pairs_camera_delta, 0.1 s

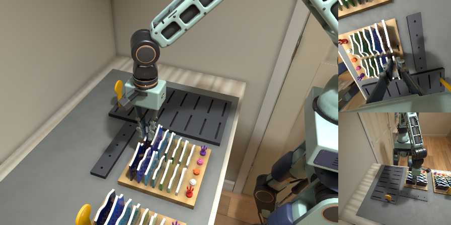R -67 60 807, -4 76 65, -94 -24 22, 14. Base. Camera 688, 4 -76 -65

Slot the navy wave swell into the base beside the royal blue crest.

position x=-1 y=+0 z=-1 rotation rx=-0.1 ry=+0.0 rz=-0.1 grip=+7
